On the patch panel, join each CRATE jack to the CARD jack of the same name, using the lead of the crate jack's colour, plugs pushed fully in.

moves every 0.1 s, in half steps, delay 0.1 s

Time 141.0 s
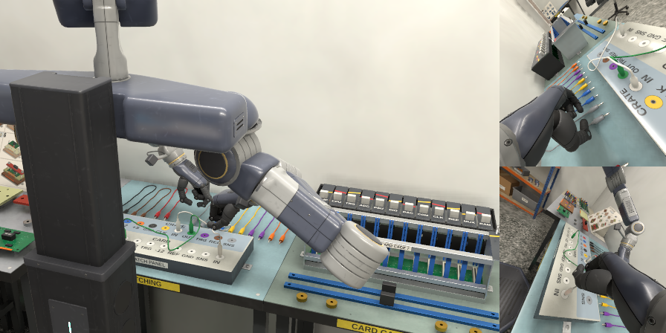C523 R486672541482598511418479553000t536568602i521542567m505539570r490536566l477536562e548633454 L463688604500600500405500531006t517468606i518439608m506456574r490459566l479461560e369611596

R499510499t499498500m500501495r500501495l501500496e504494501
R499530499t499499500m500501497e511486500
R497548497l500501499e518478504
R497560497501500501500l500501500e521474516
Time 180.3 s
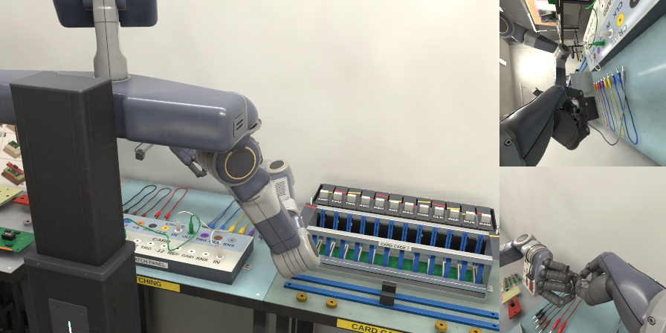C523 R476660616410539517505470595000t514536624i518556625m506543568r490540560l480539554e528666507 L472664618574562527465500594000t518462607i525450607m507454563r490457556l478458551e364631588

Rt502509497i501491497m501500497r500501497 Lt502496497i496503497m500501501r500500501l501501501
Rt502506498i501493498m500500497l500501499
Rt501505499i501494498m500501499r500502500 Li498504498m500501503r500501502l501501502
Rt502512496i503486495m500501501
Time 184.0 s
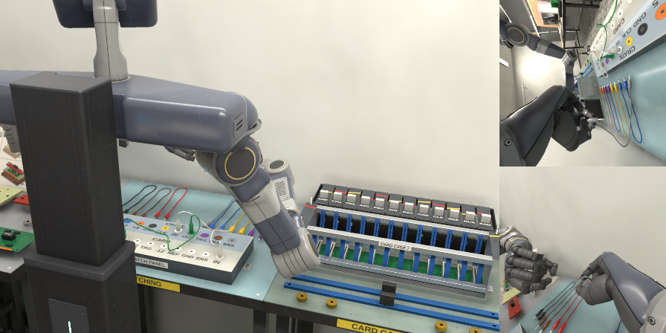C523 R476660616410539517505470595000t514539623i516558626m507546563r489543556l478542551e528666507 L462653614574562527465500594005t517467607i518438608m506457574r490460566l479461560e354626585

R548500483e510496484 L509516489490484518500
R555500479e510498484 L511522486487480521500
R558498479e510498484 L514526486487476524500
R557498480e510496487 L514526486486476525500
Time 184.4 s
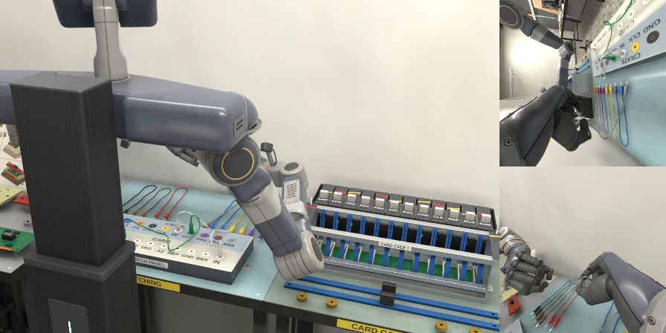C523 R487660612410539518506470595000t514539623i516558626m507546563r489543556l478542551e529666503 L464658612560574530453502588005t517467607i518438608m506457574r490460566l479461560e355622587

R548498483e509494492 L514528486483476525500
R535500487e509496494 L514530486482476524500
R517500492e506498497 L513532484483474523500
L513532484483474523500
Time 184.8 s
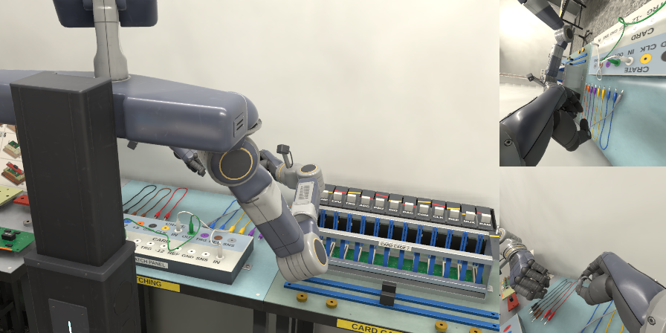C523 R496660609410539518506470595000t514539623i516558626m507546563r489543556l478542551e531665501 L466665610539587529437502578005t517467607i518438608m506457574r490460566l479461560e360615591

L514532486482474521500
L514536486480474517500
L513538484480474517500
L514540483479472515500e534496511
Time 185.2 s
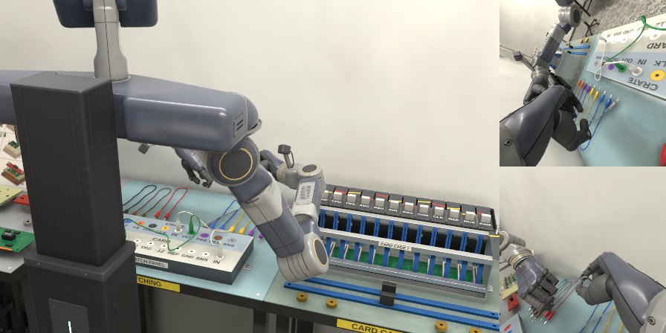C523 R496660609409539518505470595000t514539623i516558626m507546563r489543556l478542551e531665500 L469674606520596522423502564005t517467607i518438608m506457574r490460566l479461560e366611595

L516544485480470514500e532498510
L514546483480472511500e534506509
L513546484480472511500
L513544484482472510500
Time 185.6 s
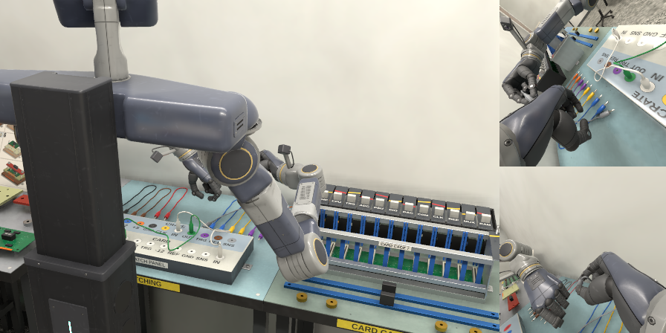C523 R496660609409539517505470595000t514539623i516558626m507546563r489543556l478542551e531665500 L472684603506599509411501545005t517467607i518438608m506457574r490460566l479461560e374611597

L510536487487478507500
L507524490490484504500
L503510494
L500502497
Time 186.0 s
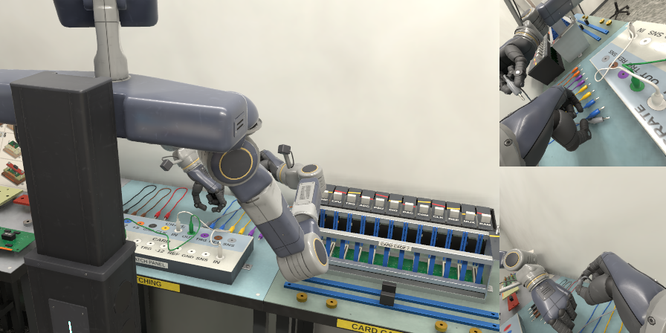C523 R496660609409539517505470595000t514539623i516558626m507546563r489543556l478542551e531665500 L474691600500600500405500531005t517467607i518438608m506457574r490460566l479461560e378613597

hold
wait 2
L496500496500506500500
L496502493500512497500
L493506490499520496500
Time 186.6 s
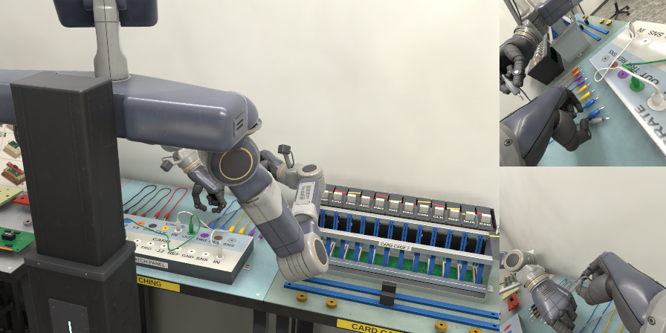C523 R496660609409539517505470595000t514539623i516558626m507546563r489543556l478542551e531665500 L473691600500600500406500533005t517467607i518438608m506457574r490460566l479461560e378614597

L490508487499528496500e504524496
L489510486497532494500e507524496
L489510486497534494500
L490510484497534494500
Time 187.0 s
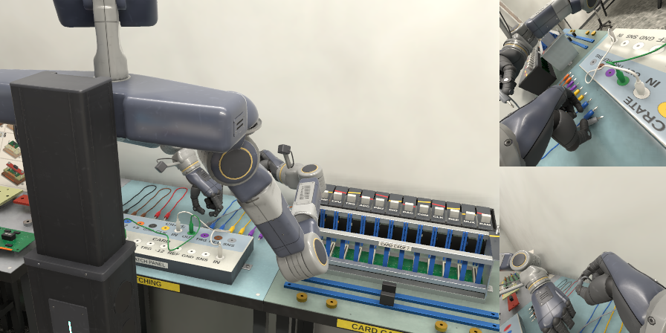C523 R496660609410539517505470595000t514539623i516558626m507546563r489543556l478542551e531665500 L472693598504600498414504550005t517467607i518438608m506457574r490460566l479461560e378619596

L490510484496534496500
L490512484496532496500
L489514486497528497500
L492524491499520499500e518512499
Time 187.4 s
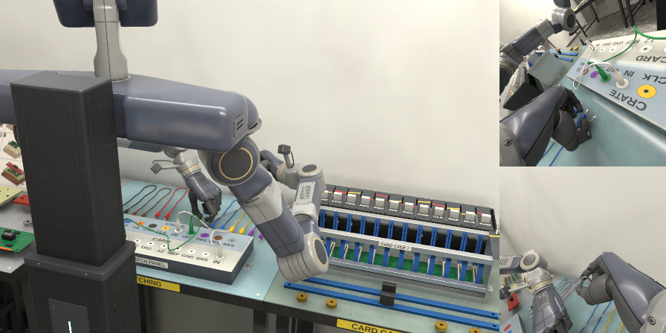C523 R496660609409539517505470595000t514539623i516558626m507546563r489543556l478542551e531665500 L470696595507600494429509570005t517467607i518438608m506457574r490460566l479461560e381625595

L497530494499510499500e517514497
L499526496500504500500
L497516497
L499508499
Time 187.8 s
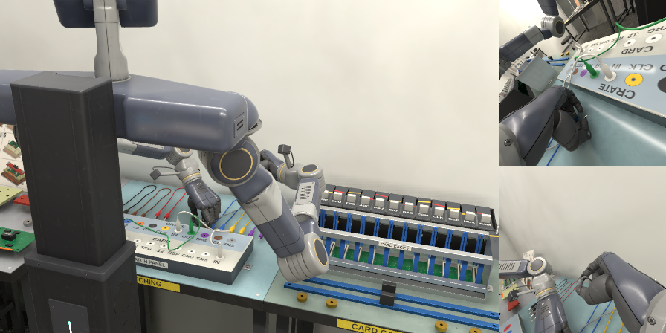C523 R496660609410539517505470595000t514539623i516558626m507546563r489543556l478542551e531665500 L469701593507599492437510577005t517467607i518438608m506457574r490460566l479461560e384628595

L499502499
hold
hold
hold
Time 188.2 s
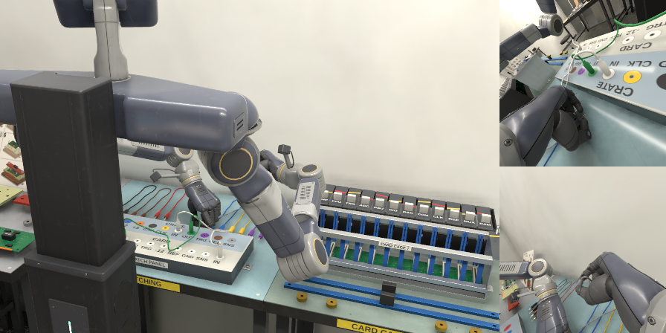C523 R496660609409539517505470595000t514539623i516558626m507546563r489543556l478542551e531665500 L469702593507599492437510577005t517467607i518438608m506457574r490460566l479461560e384628594

Lt500498500i500504500
Lt500496500i501505500
Li501505500
Li501505500
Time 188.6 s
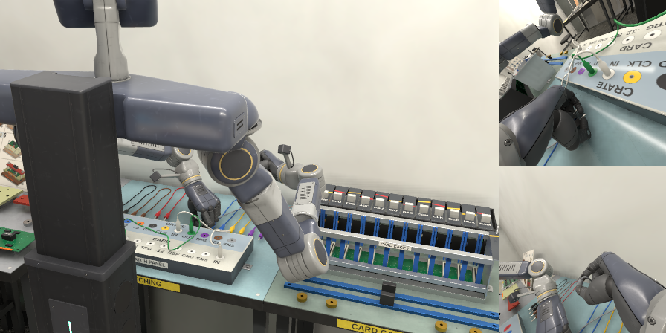C523 R496660609409539517505470595000t514539623i516558626m507546563r489543556l478542551e531665500 L469702593507599492437510577002t517466607i518440608m506457574r490460566l479461560e384628594

Lt500498500i500505500
Li500505500
Lt500502499i500502499
L499500499t501499498i501504498m500500499r500500499l500500499
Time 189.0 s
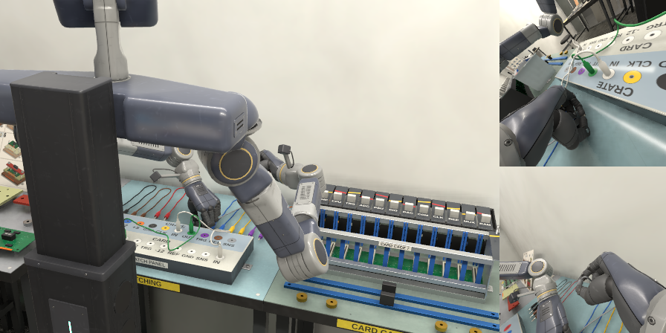C523 R496660609409539517505470595000t514539623i516558626m507546563r489543556l478542551e531665500 L469702593507599492437510577000t517463607i519446609m506457574r490460566l479461560e384628594

Lt501496497i501505497m500500497r500500497l500500497
L499502499t501494497i501506497l501500497
Lt500496499i500503499m500500497r500500497
L499502499i501504498m500500497r500500497l501499497
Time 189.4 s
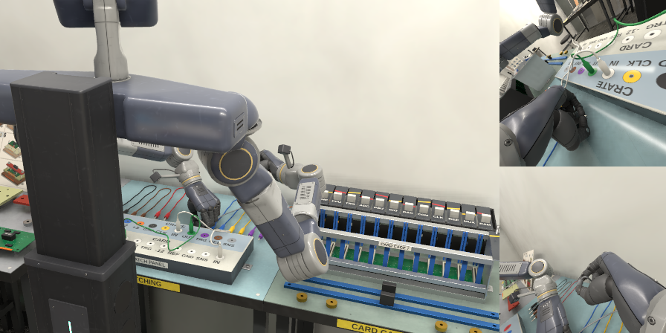C523 R496660609409539517505470595000t514539623i516558626m507546563r489543556l478542551e531665500 L469703593507599492437510577000t518462605i519448607m506457571r490460563l479461557e384629594

L499502499t500496499m500500497
Lt500495498i501505497m500500497r500500497
Lm500500497r500500497l500500498
hold
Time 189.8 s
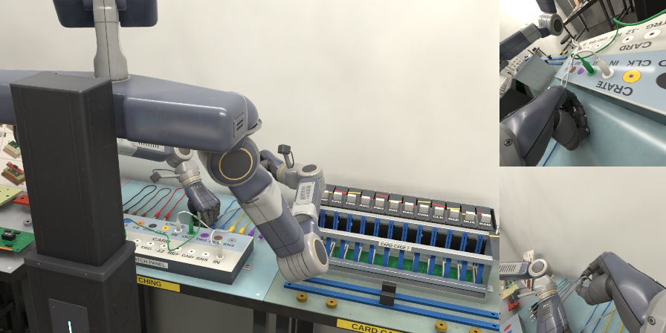C523 R496660609409539517505470595000t514539623i516558626m507546563r489543556l478542551e531665500 L469703593507599492437510577000t518462605i520448607m506457568r490460561l479460555e384629594

Lm500500497r500499497l500500498
hold
hold
Lm500499498r499499499l500499499
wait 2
R497496489500498494500 Lm500499499r500498499l500499499
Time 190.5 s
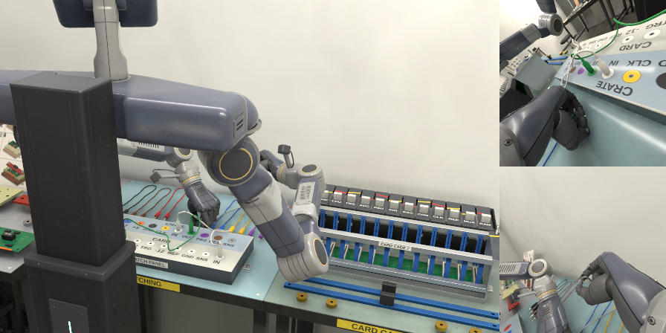C523 R496660609409539517505470595000t514539623i516558626m507546563r489543556l478542551e531665500 L469703593507599492437510577000t518462605i519448607m506456563r490459557l478459552e384629594

R492492477499496484500
R486490460496494476500
R480488446494492469500 L499498499
R473488425494490466500e519490462 L499482499
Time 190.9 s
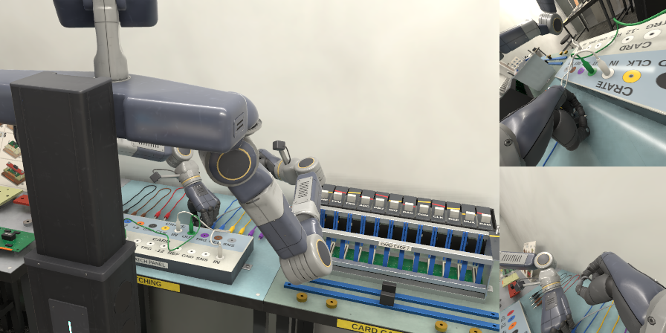C523 R495659603415551514498471596000t514539623i516558626m507546563r489543556l478542551e533665498 L469703593507599492437510577000t518462605i519448607m506455562r490457556l478458551e384629594

R466490409496490465500e511492449 L499464499
R464492401494490466500e500498446 L499448499
R462494397494490466500e496498448 L497440500503502497500
R462496397496490467500e497496449 L496444504513506493500
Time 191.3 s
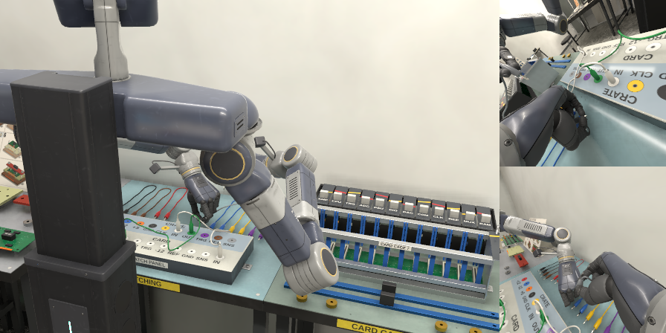C523 R488658583430572506485477596000t514539623i516558626m507546563r489543556l478542551e534663487 L469694593507600493437510577000t518462606i519448608m506455562r490457556l478458551e383625595

R462498397494490469500e500494452 L494452508521510487500
R462498397493490467500e504488456 L493460510526512483500
R462498397493490467500e509484460 L490468510526514480500
R464508401494490469500t505527487e506484458 L490474510523514477500
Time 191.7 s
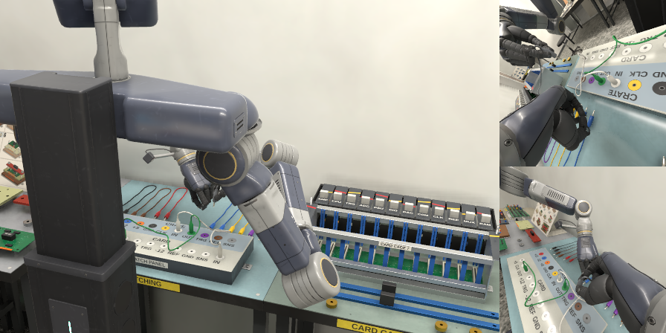C523 R481658561450586499475486596000t514539623i516558626m507546563r489543556l478542551e533662476 L468684596517598508444503583000t518462606i519448608m506455562r490457556l478458551e377619596

R468524414494492472500e506480452 L491478511520512475500
R479548448497494483500e516462442 L493484510518512473500
R492568480e527444439 L493488507516512470500
R499574493499498499500e536440456 L493490507516510470500
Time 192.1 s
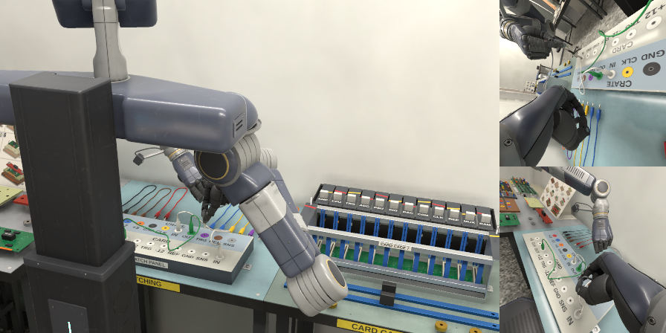C523 R476664546464593496469493595000t515539623i516558626m507546563r489543556l478542551e535657464 L467680599534592519451501587000t518462606i519448608m506455562r490457556l478458551e367620593

R499568496e538446479 L493492510516510470500
R499552499e530464493 L493494510514510469500
R500534500t504526488i506470485e518480499 L493494507514510469500
R499516499e508492500 L491496506513510470500
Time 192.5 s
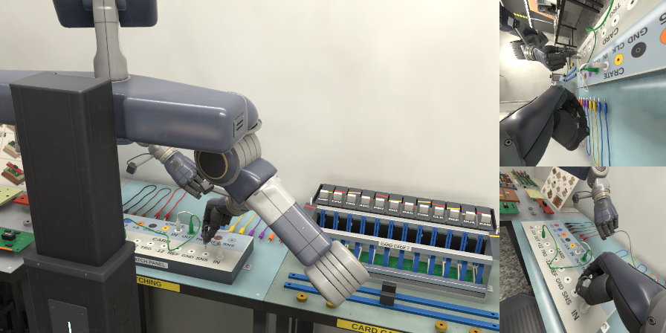C523 R476679546465594494468494594000t515539623i516558626m507546563r489543556l478542551e542646458 L467678601559577525459501591000t518462606i519448608m506455562r490457556l478458551e359629587

L494498506513510473500
L496498504509506480500
L497498503506504486500
hold
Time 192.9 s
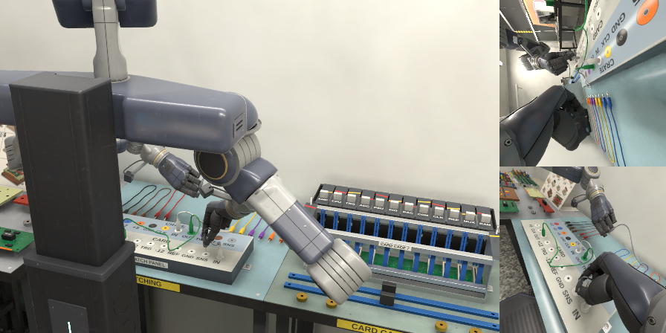C523 R476681546465594495468494594000t515539623i516558626m507546563r489543556l478542551e543645458 L466677603573563527465500594000t518462606i519448608m506455562r490457556l478458551e355638580

hold
hold
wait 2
R500500497
R501502496e510488501
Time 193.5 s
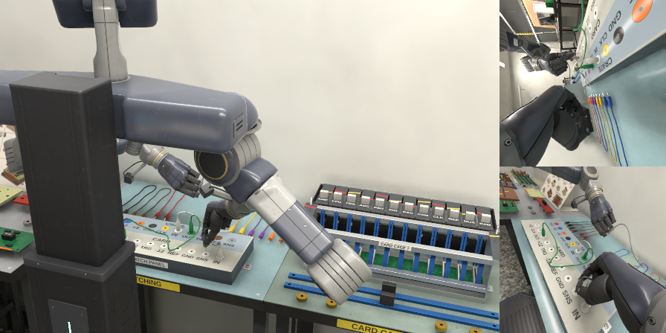C523 R476681546465594495468494595000t515539623i516558626m507546563r489543556l478542551e543645458 L466677603574562527466500594000t518462606i519448608m506455562r490457556l478458551e355639579

R501504496e517482506
R500506497e516484507
R500508500e514488509
R499508499e514488509
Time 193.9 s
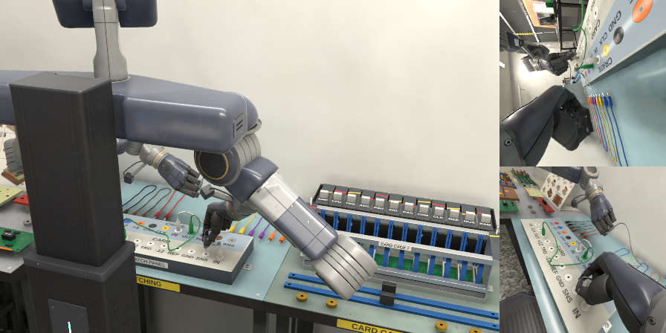C523 R476682545465594495468494594000t515539623i516558626m507546563r489543556l478542551e545642458 L466677603574562527466500594000t518462606i519448608m506455562r490457556l478458551e355639579

R499508499e514488509
R500508497e514486509
R500506497e510490507
hold
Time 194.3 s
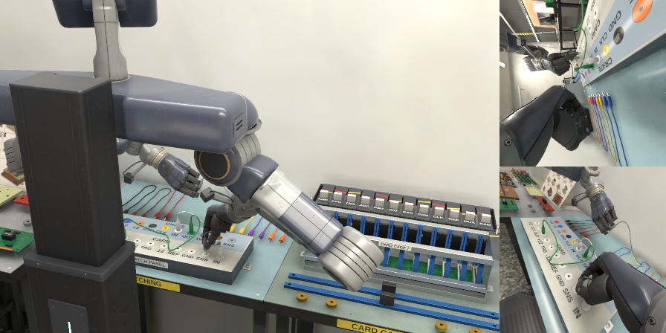C523 R476683545465594495468493594000t515539623i516558626m507546563r489543556l478542551e549639460 L466677603574562527466500594000t518462606i519448608m506455562r490457556l478458551e355639579

hold
R500508497t504530485i507466482e504496504
R500514497t505533483i508464480e508492509
R501516499i508463479e510492510
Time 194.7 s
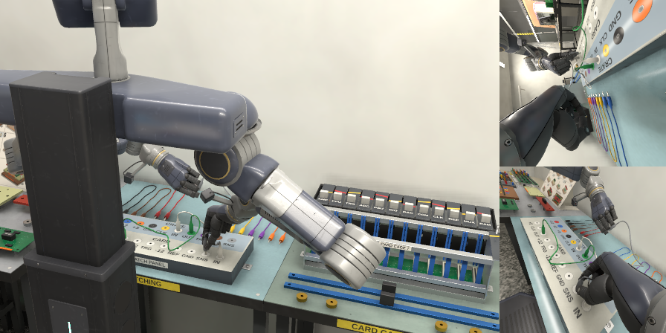C523 R476684545465593495468493594000t515539623i516558626m507546563r489543556l478542551e549638460 L466677603574562527466500594000t518462606i519448608m506455562r490457556l478458551e355639579

R501516499t505534482e510492510
R500518497e510492510
R500520497e510492513
R501518499e508494511
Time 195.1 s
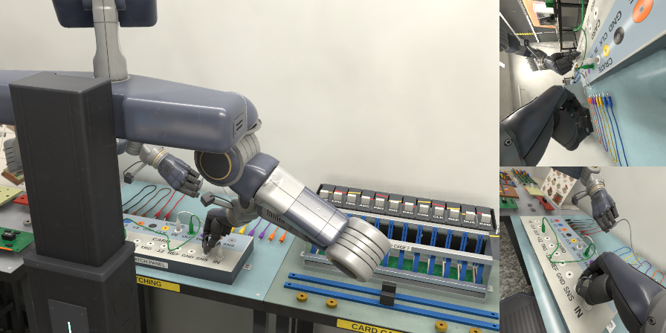C523 R476686545465593495468493594000t515539623i516558626m507546563r489543556l478542551e552636462 L466677603574562527466500594000t518462606i519448608m506455562r490457556l478458551e355639579

R501516499e507496510
R501518499e503500508
hold
hold
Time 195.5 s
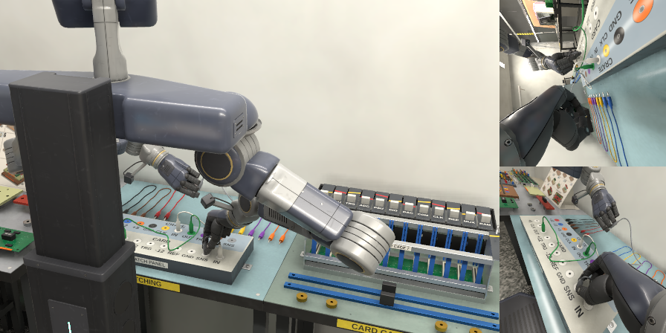C523 R476687545464593495468492594000t515539623i516557626m507546563r489543556l478542551e554633464 L466677603574562527466500594000t518462606i519448608m506455562r490457556l478458551e355639579

R500508497499500499500t505530485i507467482m500499501r500500501
R500502497500500500500t502515494i503482492m500499504l500500502
R499500499t501496500i500501499m499498508r500499505l501497505
Rt500490501i499508500m499499509r500498506l501497508
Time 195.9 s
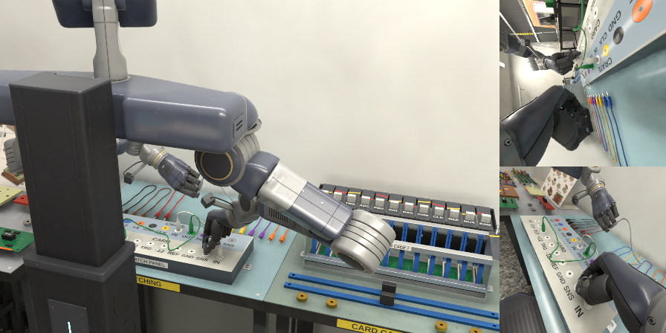C523 R476686545464593495468492594000t515538623i516558626m507545564r490543556l478542551e554633464 L466677603574562527466500594000t518462606i519448608m506455562r490457556l478458551e355639579

Rt500489501i499509500l501498506
Rt500490501i499509500m500500505
Rt500496500i499503500m500500502r500500502l500500502
Rt501500500r500500502 Lt501496499
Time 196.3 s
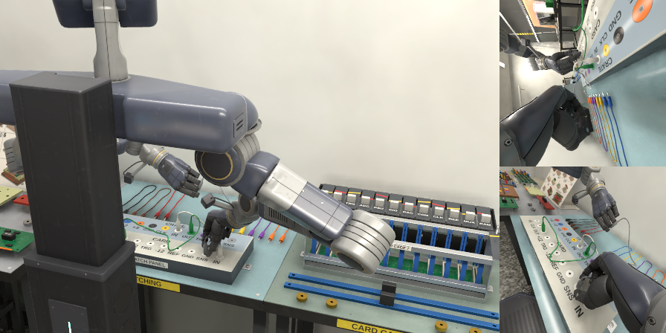C523 R476687545464593495468492594012t515528624i515566625m506544573r490541563l478539559e554633464 L466677603574562527466500594000t518462606i519448608m506455562r490457556l478458551e355639579

Rt500502500i500499500
R500496497t500501500m500500501r500500502
R504482499
R508466500r500499501
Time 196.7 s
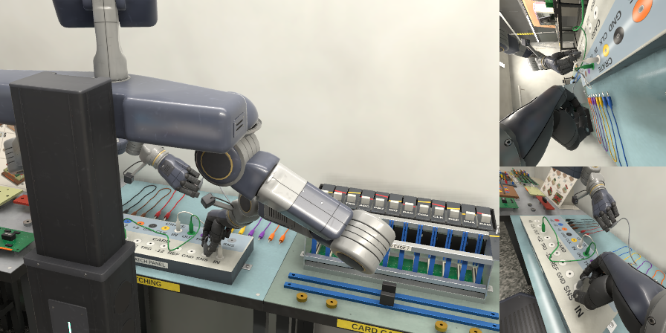C523 R476686545464593495468492594012t515528624i515566625m506543574r490541565l478539560e554633464 L466677603574562527466500594000t518462606i519448608m506455562r490457556l478458551e355639579

R523446503r500499501
R534428509499500501500
R541424521497502503500
R539430540494504508500
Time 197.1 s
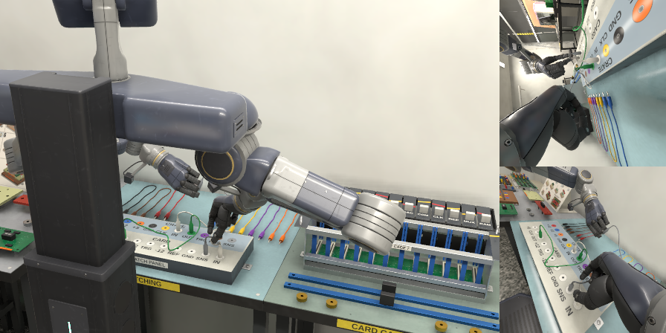C523 R481675546464593495468493594012t515528624i515566625m506543575r490540566l478539560e559621465 L466677603574562527466500594000t518462606i519448608m506455562r490457556l478458551e355639579

R525454571489506514500
R510480595486510520500
R498496606483512523500
R495502606482510524500
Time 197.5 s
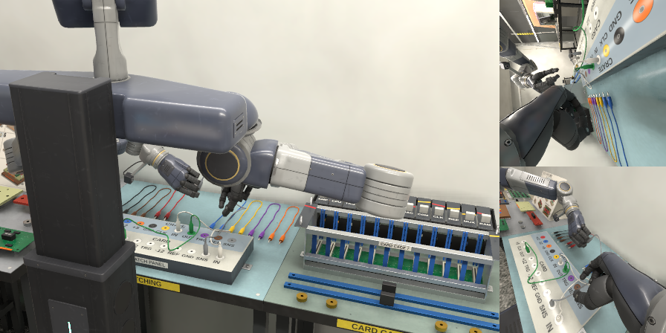C523 R487665561455589490473497596012t515528624i515566625m506543575r490540566l478539560e564614479 L466677603574562527465500594000t518462606i519448608m506455562r490457556l478458551e355639579

R495502603483510523500e494532599
R497502602483512523500e487528592
R497504602483512523500e481530586
R494508599484512521500e474530585
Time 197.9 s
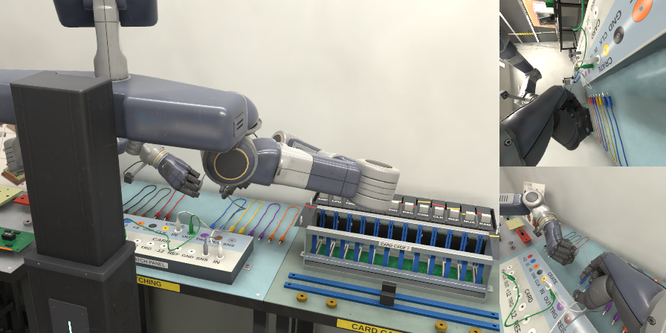C523 R485665584439577482480507598012t515528624i515566625m506543575r490540566l478539560e564621501 L466677603574562527466500594000t518462606i519448608m506455562r490457556l478458551e355639579

R486514588487510518500e470530578
R477524571490508516500e467528566
R466534539493506510500
R458536511
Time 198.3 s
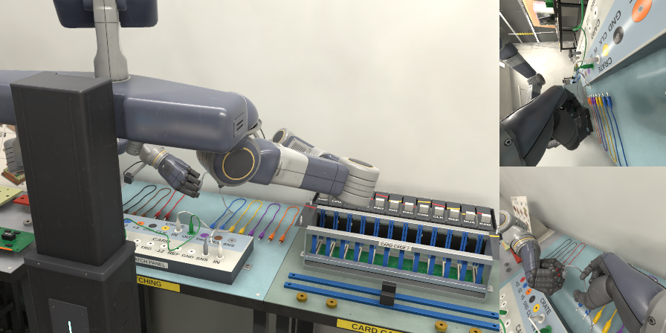C523 R482668603427565478485515598012t515528624i515566625m506543575r490540566l478539560e557627518 L466677603574562527465500594000t518462606i519448608m506455562r490457556l478458551e355639579

R456522498
R459502496
R465488496
R472484497
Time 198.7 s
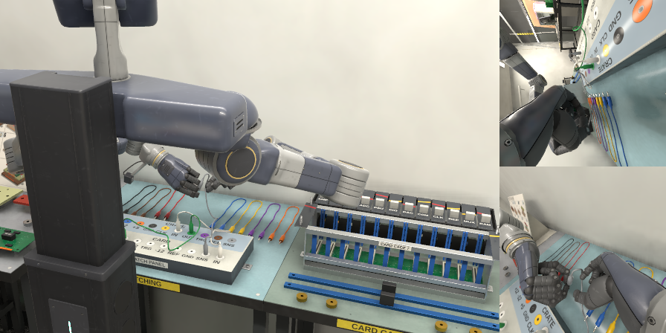C523 R474672605425563479486516598012t515528624i515566625m506543575r490540566l478539560e554630522 L466677603574562527465500594000t518462606i519448608m506455562r490457556l478458551e355639578

R483490497
Ri500499500
hold
hold
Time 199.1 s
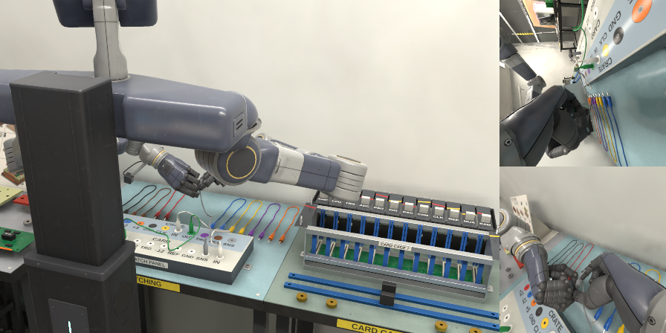C523 R469670605426563479486516598012t515528624i515566625m506543575r490540566l478539560e554628524 L466677603574562527466500594000t518462606i519448608m506455562r490457556l478458551e355639578

hold
R499498499
R496496501
hold
R499496499
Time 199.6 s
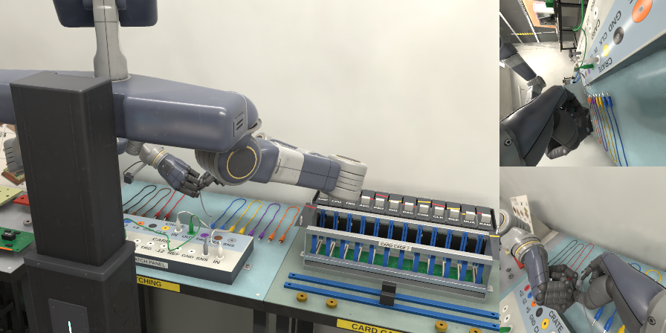C523 R468670605426563479486516598012t515528624i515565625m506543575r490540566l478539560e554628525 L466677603574562527466500594000t518462606i519448608m506455562r490457556l478458551e355639578

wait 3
Ri499501500
hold
hold
R497500497t500505500i500495500
hold
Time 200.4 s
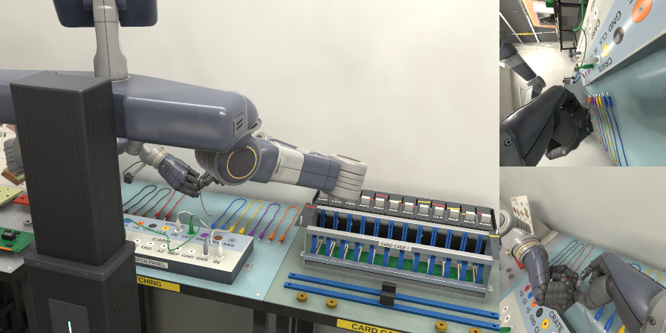C523 R468670605426563479486516598012t515528624i515566625m506543575r490540566l478539560e554628525 L466677603574562527466500594000t518462606i519448608m506455562r490457556l478458551e355639578

Ri501495500 Lt499496498i501506496
Rt500504500i501495500
Rt500504500
Rt500502499i500497499m500500499
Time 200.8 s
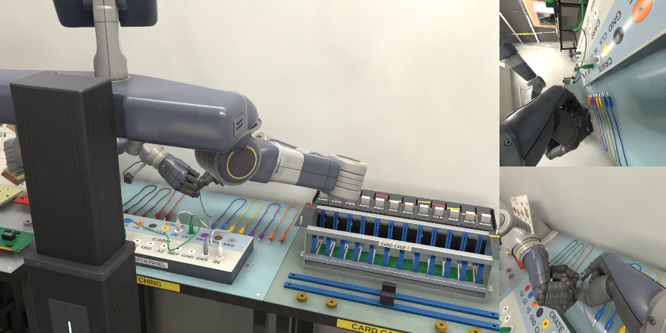C523 R468670605426563479486516598004t515533624i516560625m506543575r490540566l478539560e554628525 L466677603574562527466500594000t518462606i519448608m506455562r490457556l478458551e355639578

Rt501511496i502489496m500500497r500500498l501500498
Rt502520493i503480492r500500497
Rt502522492i504479491m500500497l501501497
Rm500500497r500500497
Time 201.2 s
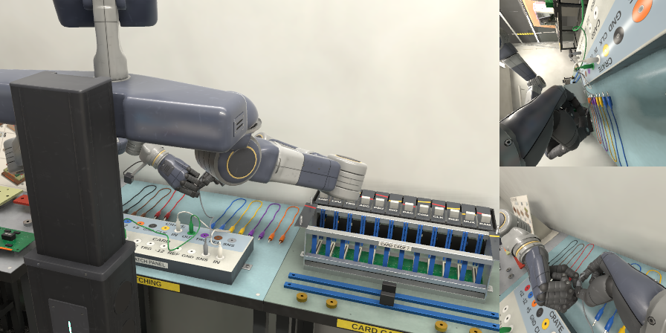C523 R468670605426563479486516598000t515535623i516557625m506544573r490540565l479539559e554628525 L466677603574562527466500594000t518462606i519448608m506455562r490457556l478458551e355639578

Ri504480491m500500497r500500497l501500497
Rt503522492i504479491m500500497l501500498
Rt503524490i504477489m500500497r500500497l500500498 Lt499497498i501505497
Rt503526489i505475488m500500497l500500498 Lt500499499i501502499
Rt503527488i505473487m500500497r500501497l500500498 Lt500501500i500499500
